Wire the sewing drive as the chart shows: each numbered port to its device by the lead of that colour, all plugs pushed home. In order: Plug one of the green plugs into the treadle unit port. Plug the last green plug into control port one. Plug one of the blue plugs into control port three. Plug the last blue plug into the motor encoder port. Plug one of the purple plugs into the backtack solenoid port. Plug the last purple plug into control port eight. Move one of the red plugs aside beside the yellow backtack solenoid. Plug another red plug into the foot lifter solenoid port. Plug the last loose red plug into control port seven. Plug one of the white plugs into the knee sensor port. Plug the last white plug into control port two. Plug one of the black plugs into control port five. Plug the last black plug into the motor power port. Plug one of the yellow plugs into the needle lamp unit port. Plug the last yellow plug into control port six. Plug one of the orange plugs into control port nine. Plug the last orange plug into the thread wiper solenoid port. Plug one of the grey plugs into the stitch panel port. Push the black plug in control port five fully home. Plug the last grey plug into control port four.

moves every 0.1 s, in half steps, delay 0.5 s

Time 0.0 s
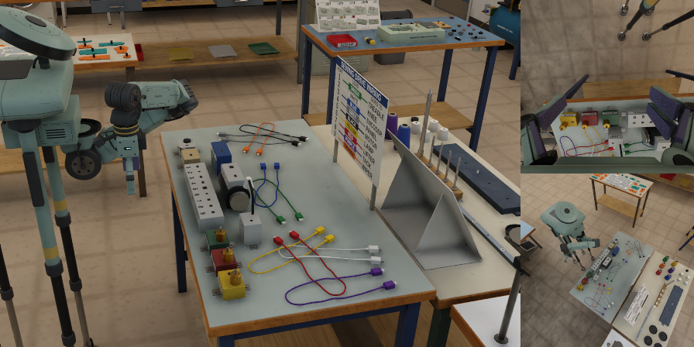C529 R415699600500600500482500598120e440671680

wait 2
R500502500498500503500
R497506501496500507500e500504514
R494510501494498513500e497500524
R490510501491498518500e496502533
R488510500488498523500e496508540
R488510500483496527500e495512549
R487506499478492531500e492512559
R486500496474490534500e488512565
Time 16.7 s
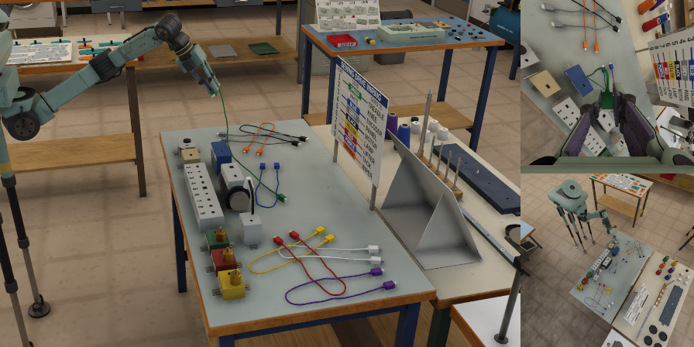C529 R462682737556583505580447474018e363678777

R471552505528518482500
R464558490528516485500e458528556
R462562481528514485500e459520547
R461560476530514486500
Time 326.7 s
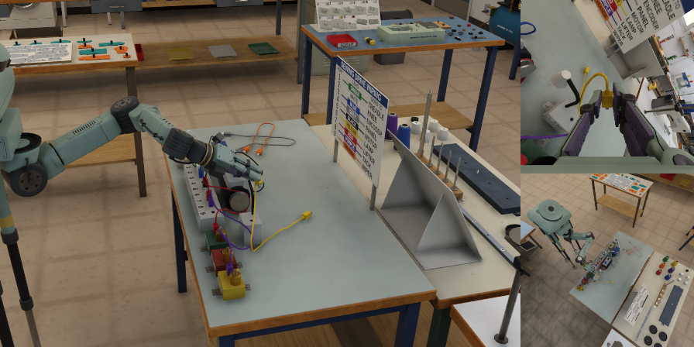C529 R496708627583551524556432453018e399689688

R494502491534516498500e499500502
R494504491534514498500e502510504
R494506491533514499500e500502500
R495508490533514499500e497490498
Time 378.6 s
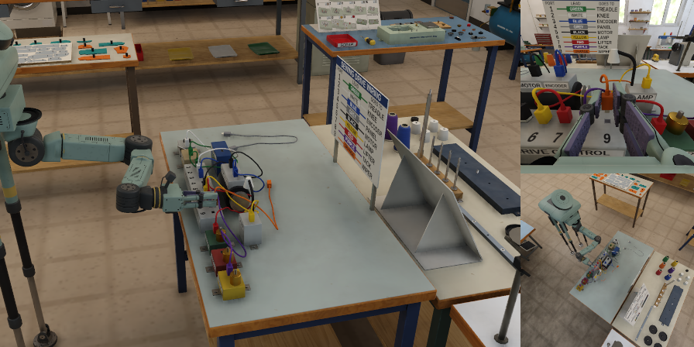C529 R464735640596514524525500403018e397734715

hold
R495502497501500498500
R489504495
R490510496499500497500
R498514499
R502516501
R500512500
R500510500
R500508500
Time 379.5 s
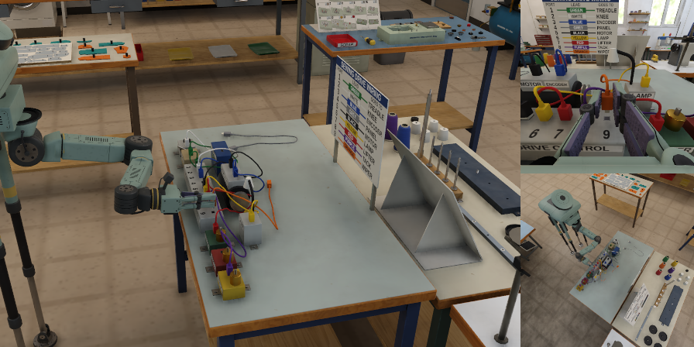C529 R463736639596513524524500403018e397734715

R500512500e501496498
R500514500e500498500
R501518498501500503500
R501522498499500506500
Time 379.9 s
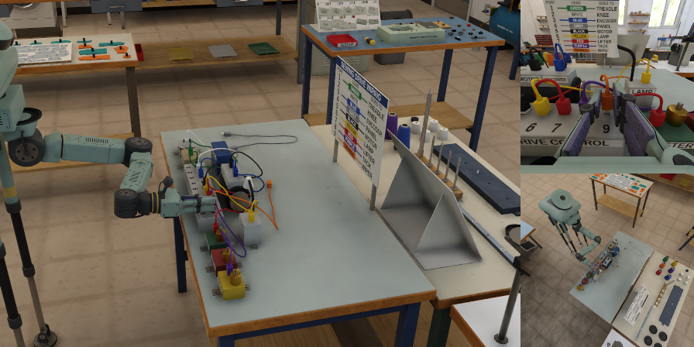C529 R463739639596512524525499403018e397736715

R501528498499500509500
R501530498
R500524500499500506500
hold
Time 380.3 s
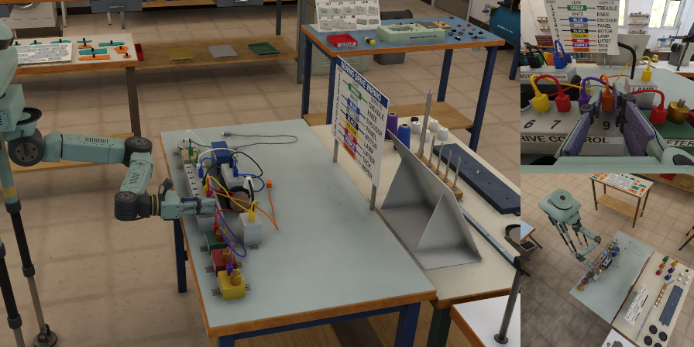C529 R463740639596511524525499403018e397736715

hold
R501512498502500504500
R501502498502500501500
R501498498
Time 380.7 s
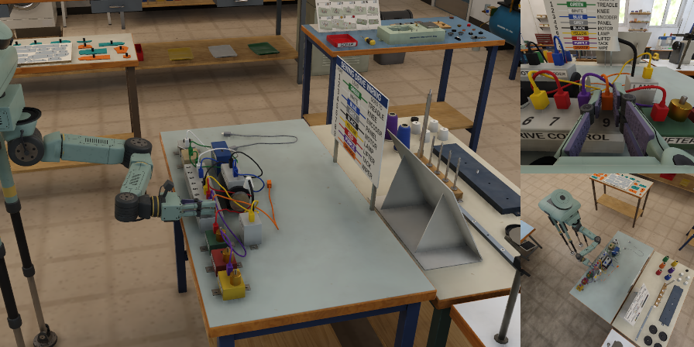C529 R463742639596512525525499403018e396737714

hold
R500496500
R500496500501502498500
hold
hold
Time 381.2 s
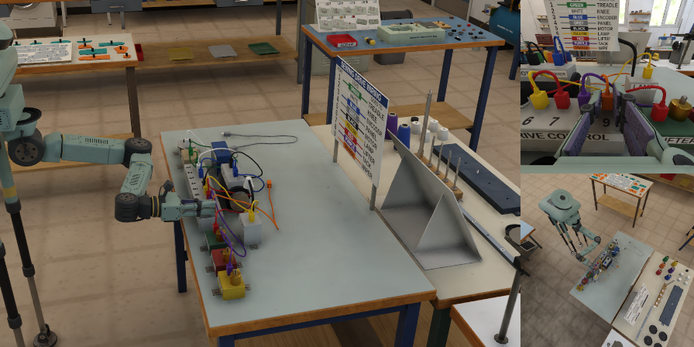C529 R463742639596512525525499403018e396737714

R500498500501500498510
R500500500499500497508
hold
hold
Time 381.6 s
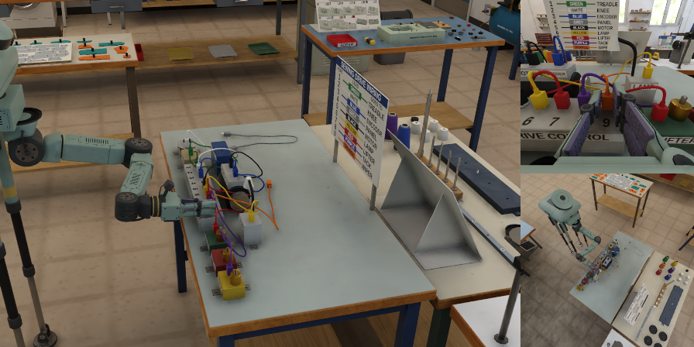C529 R463742639596513525525500403018e396737715

hold
hold
hold
hold
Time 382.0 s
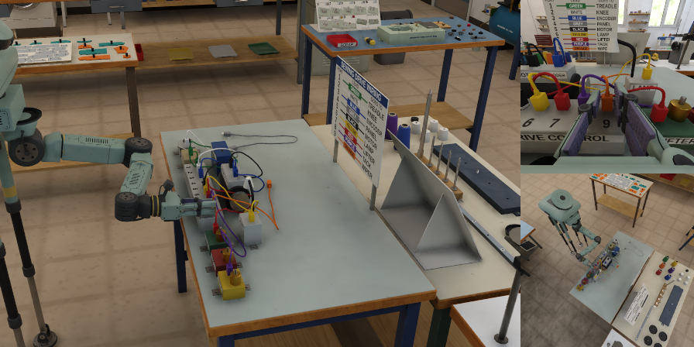C529 R463742639596512524524499403026e396737715

R472472492
R450440486
R462414488
R486400496
R498396499
R498402499
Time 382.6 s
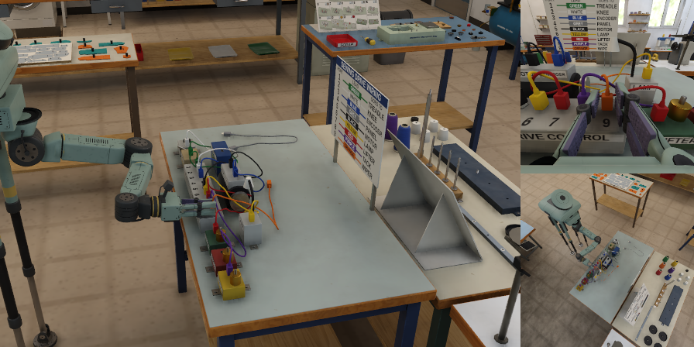C529 R463742639596512524524499403026e396737715

R500438500
R500478500
hold
R500500500500500500500
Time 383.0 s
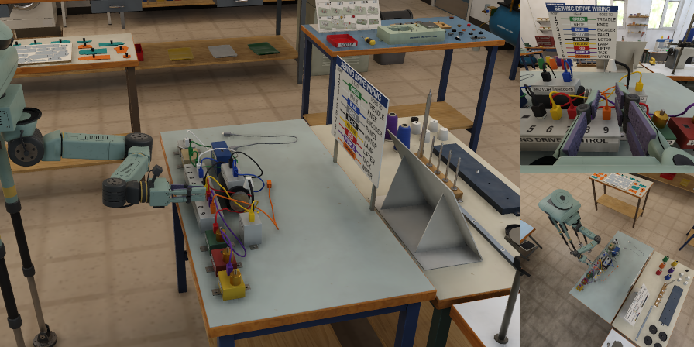C529 R456725638596512524524499403026e398730713

hold
B501500500
B508496500
B519488500
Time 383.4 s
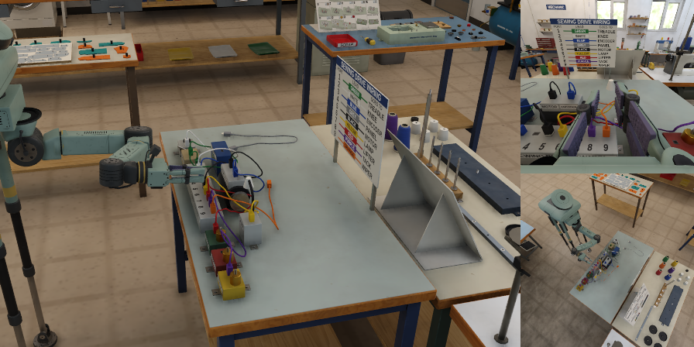C529 R456712637596512524524499403026e399723711

B532479499
B542473499
B547470499
B547470500
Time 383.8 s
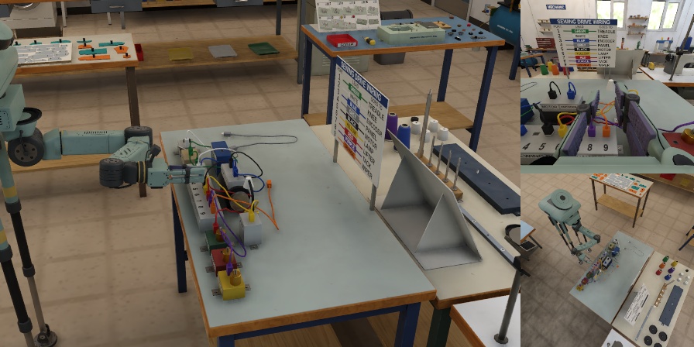C529 R456712637596512524524499403026e399723711

B541474500
B532479500
B520487500
hold
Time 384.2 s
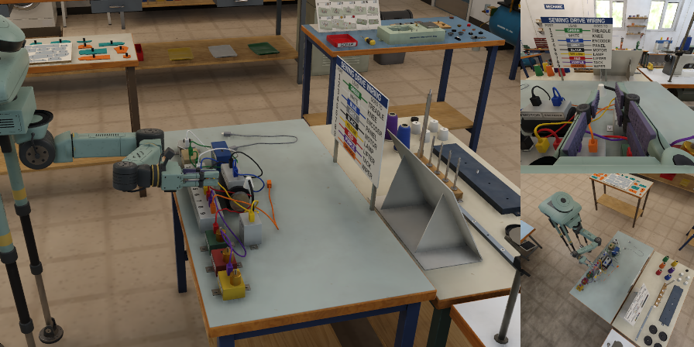C529 R469712631596512524524499403026e413723705

hold
hold
hold
hold
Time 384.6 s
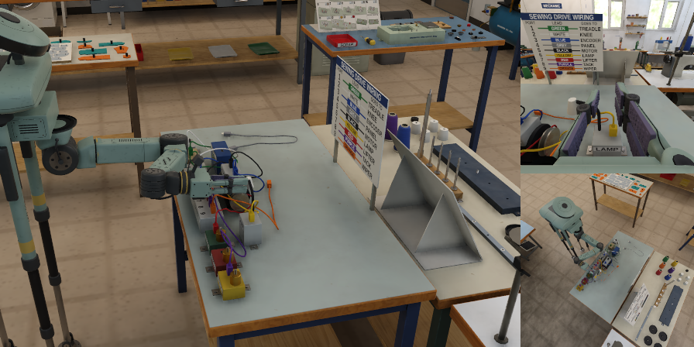C529 R489712622596512524524499403026e432723696

hold
R507488523489494507500
R514478546476486516500
R515478556471482517500e496474521
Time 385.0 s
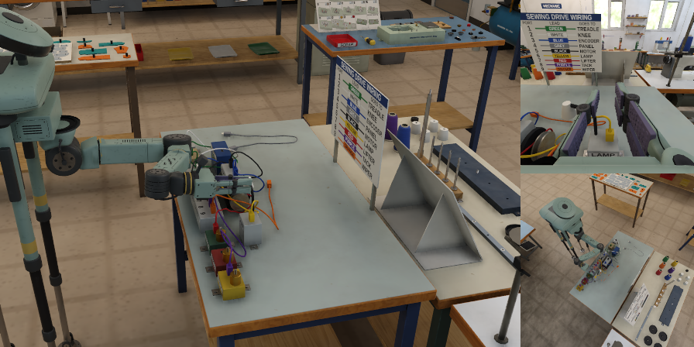C529 R490712622596512524524499403026e434723695

R513486555471482517500
R513488555473480516500
R516494554472478518500
R515492556473476516500e484420537
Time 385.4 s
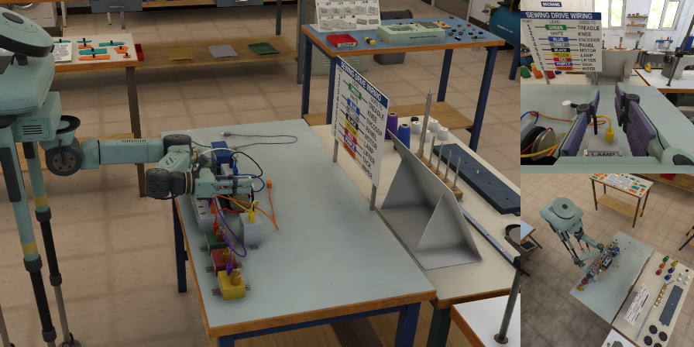C529 R491711623596515525526497403026e434723696

R514496553473478516500e485438528
R516496554474476515500e486456522
R516498554474476515500e488470519
R513496555475474513500e489468514
